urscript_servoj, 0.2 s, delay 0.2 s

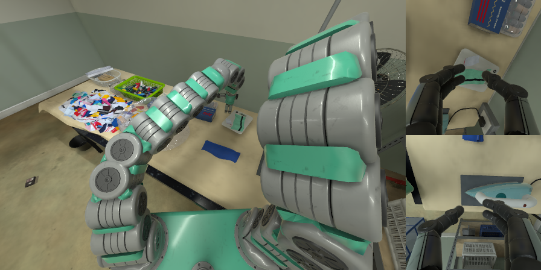R joints 40 -1 -19 30 42 23 -35, 369 -402 242, 0 0 -100, 90 -44 0, 33, tips 0 -26 146, 12 25 147, -12 25 147. L joints 3 20 -24 4 13 26 -149, 727 -195 183, 29 -6 -96, 94 -20 29, 30, tips 0 24 146, 12 -23 147, -12 -23 147. Camera 27 -3 747, 64 -2 -77, -4 -100 0
servoj([0.6934, -0.0133, -0.3356, 0.5312, 0.7372, 0.3948, -0.6039]) # right
rq_move(187) # right
set_thumb([0.000, -0.026, 0.146]) # right
set_index([0.012, 0.025, 0.147]) # right
set_middle([-0.012, 0.025, 0.147]) # right
servoj([0.0556, 0.3504, -0.4159, 0.0731, 0.2268, 0.4619, -2.6086]) # left
rq_move(195) # left
set_thumb([0.000, 0.024, 0.146]) # left
set_index([0.012, -0.023, 0.147]) # left
set_middle([-0.012, -0.023, 0.147]) # left

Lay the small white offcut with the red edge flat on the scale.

halt
